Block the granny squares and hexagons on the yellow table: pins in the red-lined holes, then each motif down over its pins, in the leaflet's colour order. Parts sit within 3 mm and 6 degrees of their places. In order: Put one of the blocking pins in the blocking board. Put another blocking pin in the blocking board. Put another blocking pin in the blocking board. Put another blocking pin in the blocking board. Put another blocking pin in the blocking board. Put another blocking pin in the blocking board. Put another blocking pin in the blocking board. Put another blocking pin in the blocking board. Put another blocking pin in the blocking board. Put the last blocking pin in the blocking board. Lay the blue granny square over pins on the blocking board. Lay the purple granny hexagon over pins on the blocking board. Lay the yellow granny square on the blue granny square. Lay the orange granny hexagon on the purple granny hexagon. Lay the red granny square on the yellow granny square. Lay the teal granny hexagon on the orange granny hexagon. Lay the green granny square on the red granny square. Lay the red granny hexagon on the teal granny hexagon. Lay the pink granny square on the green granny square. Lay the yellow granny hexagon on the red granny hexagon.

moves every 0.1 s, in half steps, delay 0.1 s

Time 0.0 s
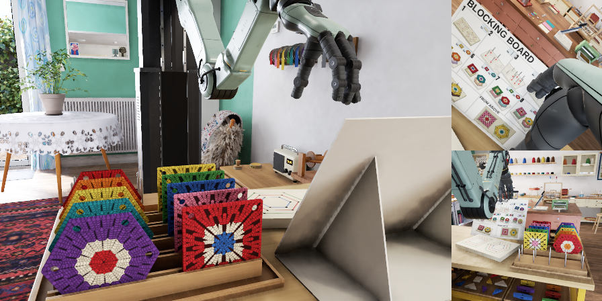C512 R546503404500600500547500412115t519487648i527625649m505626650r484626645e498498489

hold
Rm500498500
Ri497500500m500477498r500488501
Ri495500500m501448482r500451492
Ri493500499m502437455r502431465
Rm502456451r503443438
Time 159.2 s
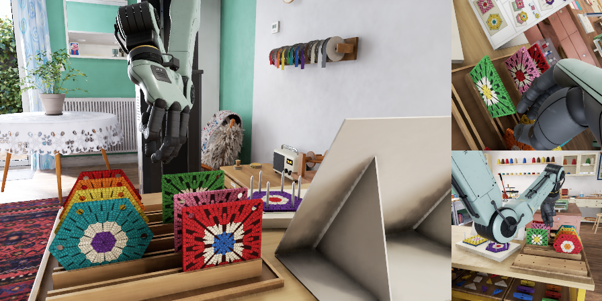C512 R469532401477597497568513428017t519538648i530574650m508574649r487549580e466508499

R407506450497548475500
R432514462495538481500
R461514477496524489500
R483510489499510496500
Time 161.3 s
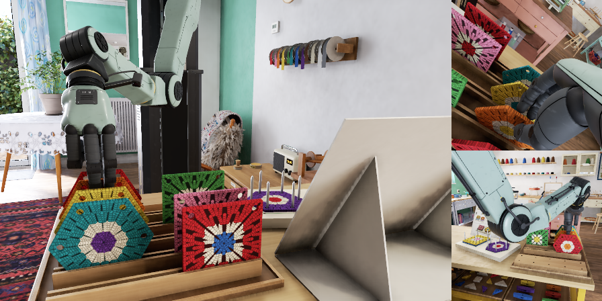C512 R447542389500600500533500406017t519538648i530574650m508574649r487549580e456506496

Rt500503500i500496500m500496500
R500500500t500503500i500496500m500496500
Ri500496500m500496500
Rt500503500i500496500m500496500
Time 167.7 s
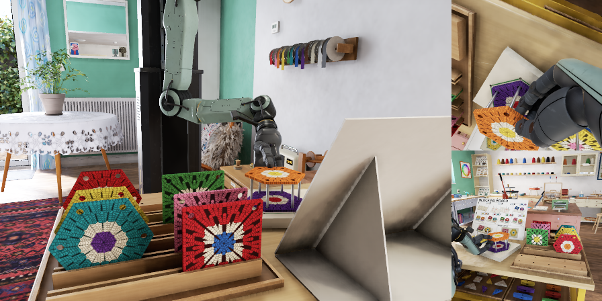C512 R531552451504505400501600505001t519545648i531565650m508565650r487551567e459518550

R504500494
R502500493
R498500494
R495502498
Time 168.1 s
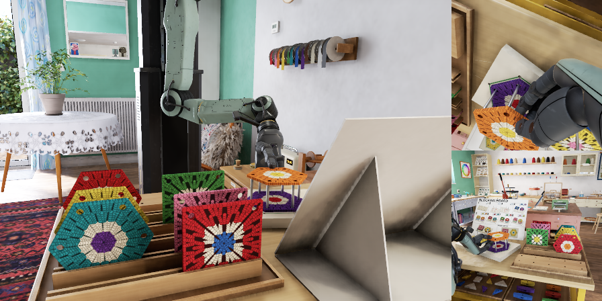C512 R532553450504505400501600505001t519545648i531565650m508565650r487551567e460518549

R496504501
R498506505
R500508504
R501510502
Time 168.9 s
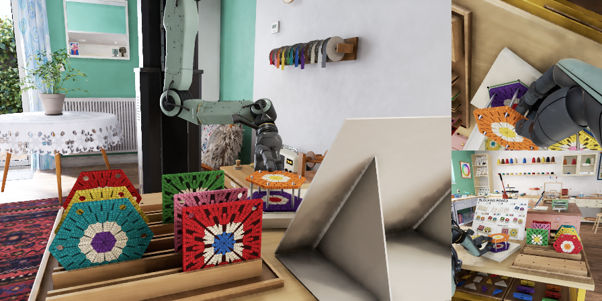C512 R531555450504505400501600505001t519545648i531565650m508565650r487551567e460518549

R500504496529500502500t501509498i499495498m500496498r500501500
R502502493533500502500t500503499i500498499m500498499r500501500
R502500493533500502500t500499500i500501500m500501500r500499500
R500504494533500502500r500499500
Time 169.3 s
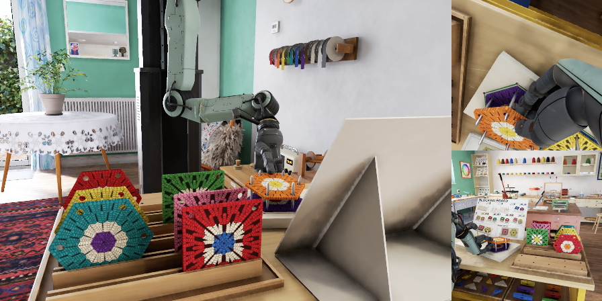C512 R531556450504518402500598518002t519544648i531565650m508566650r487552567e464518548

R500506494533502502500i500501500m500501500
R502508493533502502500t500499500i500501500m500501500
R502510493530500501500t500497500i500503500m500503500
R500506494520500501500i500503500
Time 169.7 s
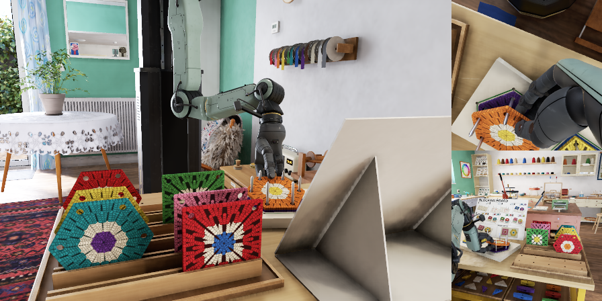C512 R531558449504545411498589545005t519543648i531567650m508567650r487551567e471518542

hold
Rt500501500i500502500m500502500r500499504
Ri500502500r500499505
Rr500499504
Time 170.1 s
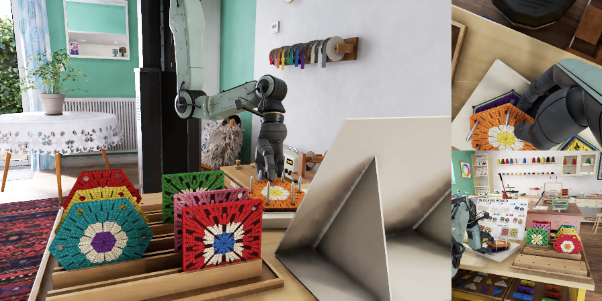C512 R531559448504553415498585553011t519540648i531570650m508570650r487550568e474518540

Rr500499504
Rr500499503
R500500517
R499500541r500500501
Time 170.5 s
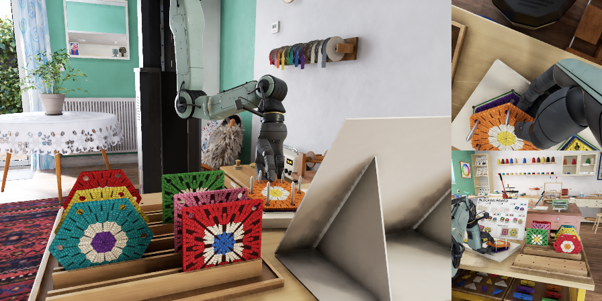C512 R531560448504553415498585553011t519542648i531571650m508571650r487549574e474518540

R497500546
R496500540t500499500r500500502
R499500524r500500503
Rr500500503
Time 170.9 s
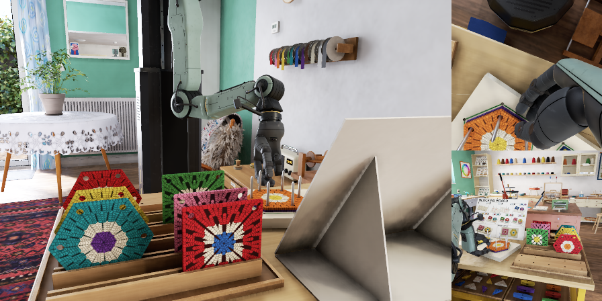C512 R531559456504553415498585553011t519542648i531572650m508571650r487549575e470518544

Rr500500503
hold
Rt500499500i500501500m500501500
R498490501t500497500i500503500m500503500
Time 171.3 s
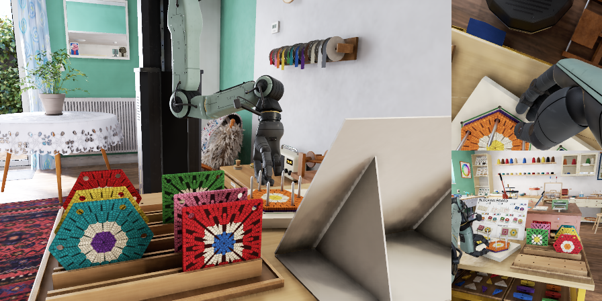C512 R531560458504553415498585553012t519541648i531572650m508571650r487549579e469518544

R500480500m500503500
R499452496499502498500
R499420492499506498500
R495410476501518491500
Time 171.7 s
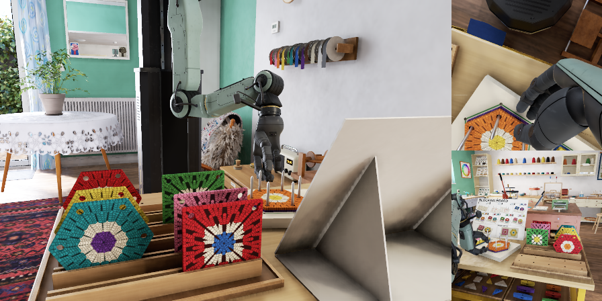C512 R531554458504553415499585553017t519538648i531574650m508574650r487549579e470518544

R489418455502534484500
R485440429501552476500
R479466409501568470500
R475480398502576463500
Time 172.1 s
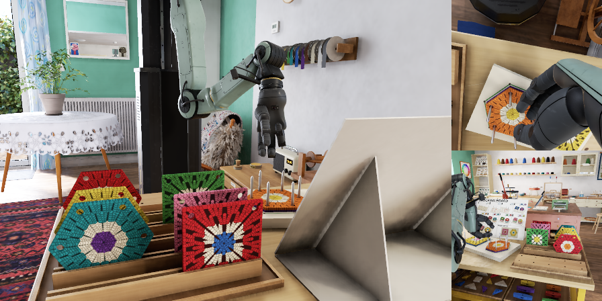C512 R529538451493554416517584552018t519538648i531574650m508574650r487549579e479518535

R473482392502578461500
R472482391504578460500
R471482389503578458500
R469482388502578456500
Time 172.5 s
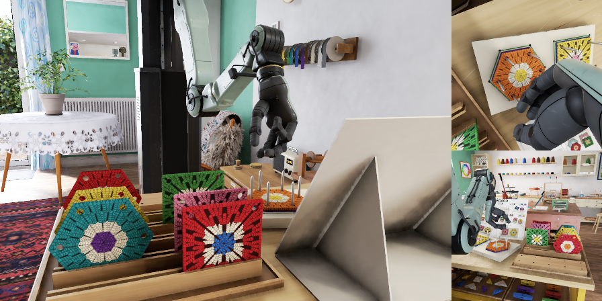C512 R522533429463562431564571529018t519538648i531574650m508574650r487549579e486514517

R468484390504578455500
R468482390504578455500
R464482387503580454500
R462484388503578454500
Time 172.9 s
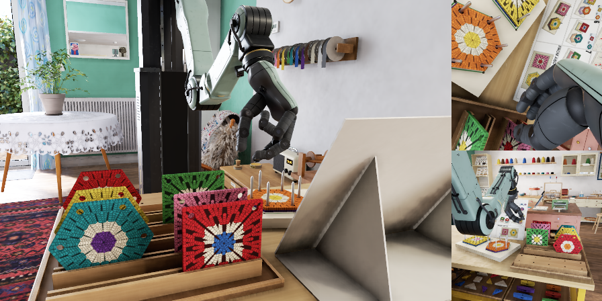C512 R514530405453579461588544483018t519538648i531574650m508574650r487549579e487506498

R461484391503578452500
R462492392503576452500
R462504397501574452500
R466520412500564457500
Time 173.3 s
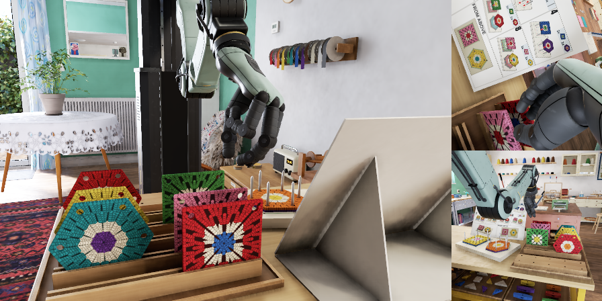C512 R506527379473596493567514427018t519538648i531575650m508574650r487549579e482496481

R473534431499550464500
R482534455498534477500
R491522478497518488500
R500512494
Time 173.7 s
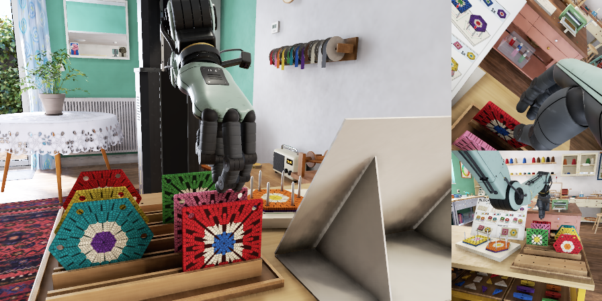C512 R500533363498600501535502406018t519538648i531575650m508574650r487549579e478490473

hold
R503502501498500501500
hold
hold
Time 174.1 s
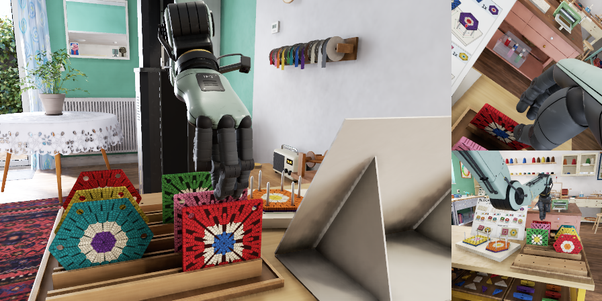C512 R500534362500600500533500406018t519538648i531575650m508574650r487549579e477491473

R501506502
R501512502
R500524500
R502534499
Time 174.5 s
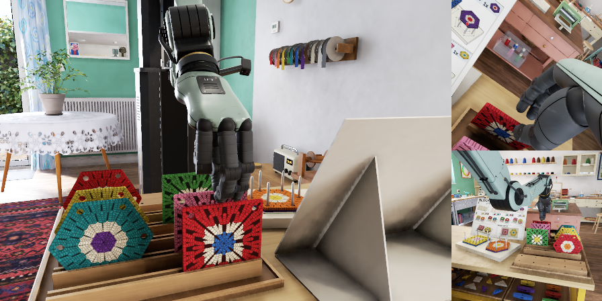C512 R500536362500600500533500406018t519538648i531575650m508574650r487549579e477491474

R502532499498500501500
R502520499
R501508502
hold
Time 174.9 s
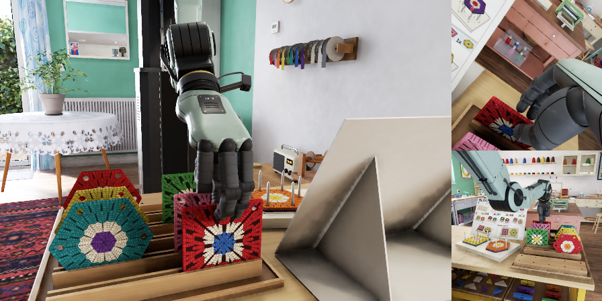C512 R500542362500600500533500406018t519538648i531575650m508574650r487549579e477492474

hold
Rt500501500m500499500
Rt500504500i500496500m500496500
Rt500505500i500495500m500495500
Rt500505500i500495500m500495500
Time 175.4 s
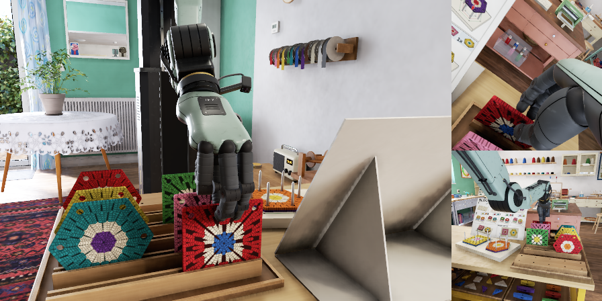C512 R500543362500600499533500406015t519539649i531574650m508573650r487549579e477492475

Rt500504500i500495500m500495500
Rt500504500i500495500m500495500
Rt500504500i500495500m500494500
Rt500501500i499498500m500499500
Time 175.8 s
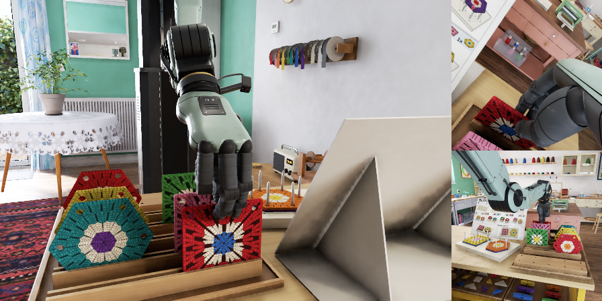C512 R500542362500600499533500406004t519544649i531567650m508567650r487549579e477492475

R500500500t501506498i499498499m500498498r500500499
Rt501511496i499496498m499496497r500500496
Rt502514495i499495497m499494496
Rt501512496i499494498r500500496
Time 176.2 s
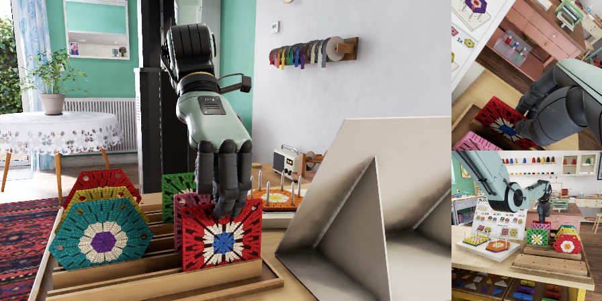C512 R500542362500600499533500406002t519545649i531566650m508566650r487549578e477492475

Rt501512496m500493497r500500497
Ri498493498r500500497
Rr500501497
hold
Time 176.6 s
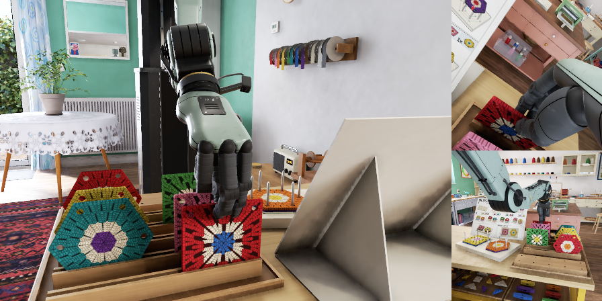C512 R500542362500600499533500406001t519546648i531566650m508566650r487549574e477492475

R500492500r500501497
R500480500
R500452500r500501497
R500422500
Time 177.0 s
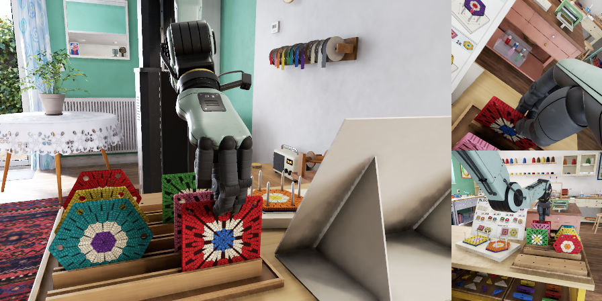C512 R500540362500600499533499406001t519545648i530566650m509566650r487550570e477492475

R503400501
R505392507501496504500
R519394521501486513500
R535400536500476522500
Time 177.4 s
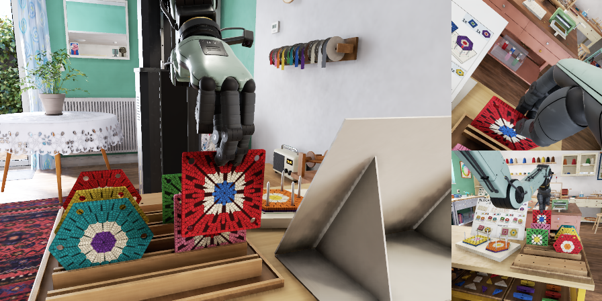C512 R501520363499600499534499406001t519545648i530566650m509566650r487551568e478489472

R555426558498464533500
R571454577496452545500
R583490590497442553500
R587520595496438555500
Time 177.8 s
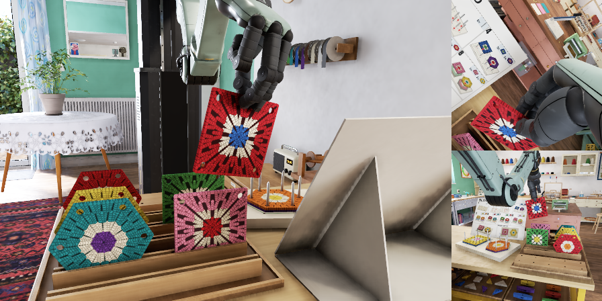C512 R509504372480598494553505415001t519545648i530566650m509566650r487551568e487489473

R586538598494436556500
R583544601494436556500
R581546602492436557500
R581546602492434557500
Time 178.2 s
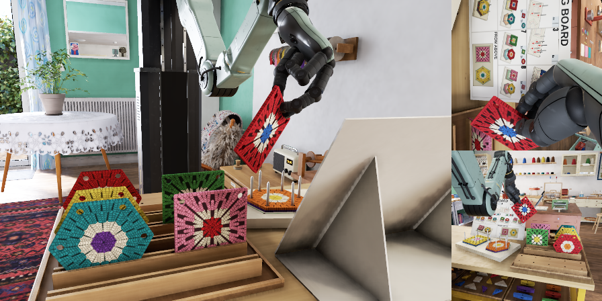C512 R528509395447579468580534451001t519545648i530566650m509566650r487551568e499498488

R578546600490434558500
R575548599490436556500
R573548598488436556500
R570546597486436557500
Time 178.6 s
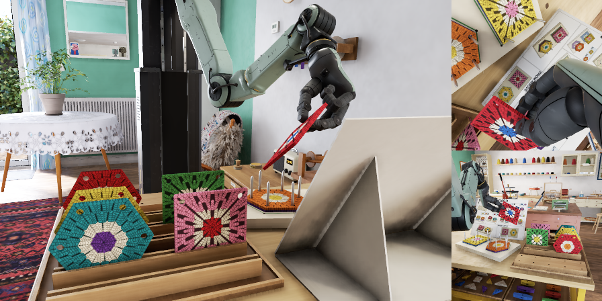C512 R546518416444549433574566488001t519545648i530566650m509566650r487551568e504506509

R570548597484436558500
R568550596484436558500
R564566591483440556500
R558582582481444550500
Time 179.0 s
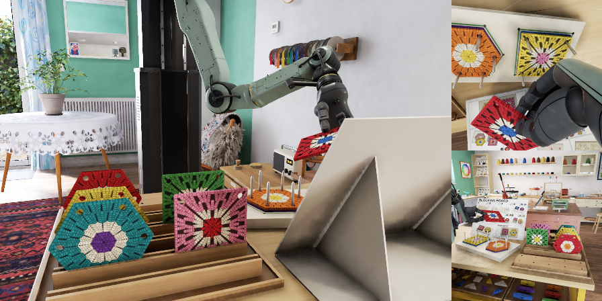C512 R561526434466522409543590505001t519545648i530566650m509566650r487551568e501512526

R547586565484454541500
R533582547488466530500
R519560527494480517500
R509532512498492507500
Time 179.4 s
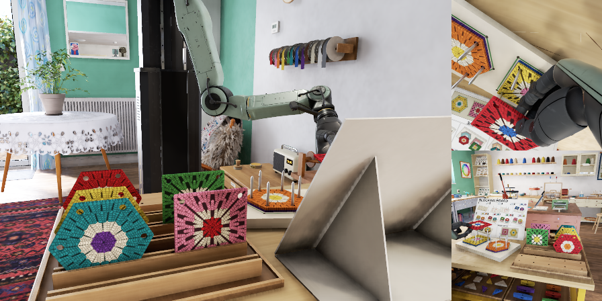C512 R575545451502501400503600501001t519545648i530566650m509566650r487551568e496515535

R503512503501496502500
hold
hold
hold
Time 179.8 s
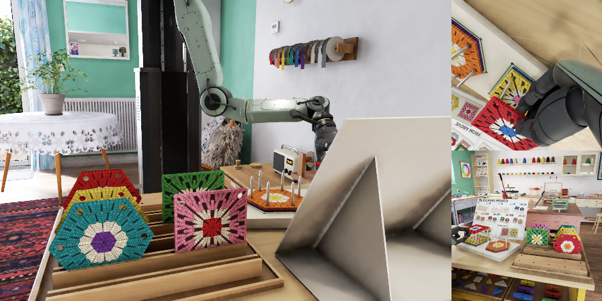C512 R576549453506500400500600500001t519545648i530566650m509566650r487551568e496515535

R499504498502502499500
R499508498
R499510498503502501500
R499510498504502500500
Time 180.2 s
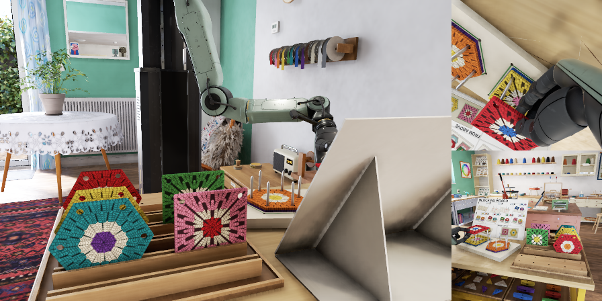C512 R576550453505501400500600501001t519545648i530566650m509566650r487551568e496515535

R500508496
R500506494
R497504497
R494502502
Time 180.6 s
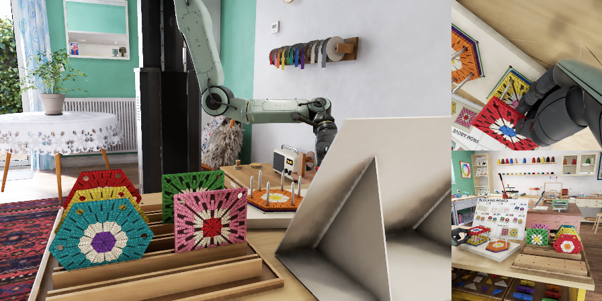C512 R576552452504502400500600502001t519545648i530566650m509566650r487551568e497515534

R495500504
R498500507
R502500506
R506500504
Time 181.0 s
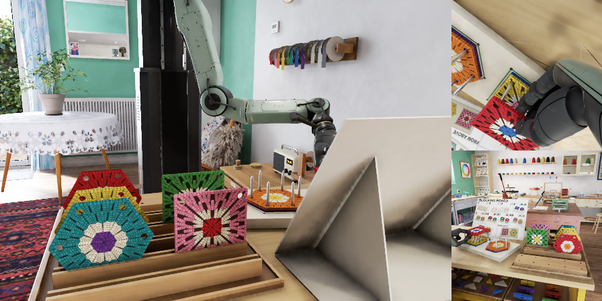C512 R575552453504503400500600503001t519545648i530566650m509566650r487551568e496515535

R507500502
R506502498
R502502495
R500500494
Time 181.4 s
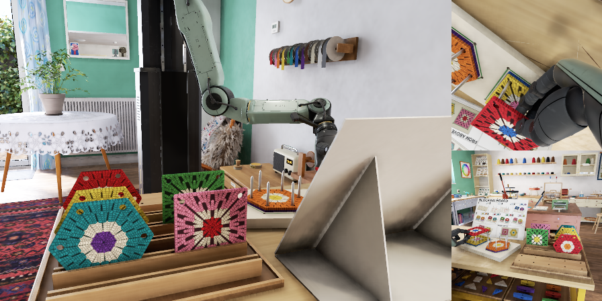C512 R576552453504502400500600502001t519545648i530566650m509566650r487551568e497514535

R498500494
R496502495
R496504501t500512496i500494498r500501500
R498506505
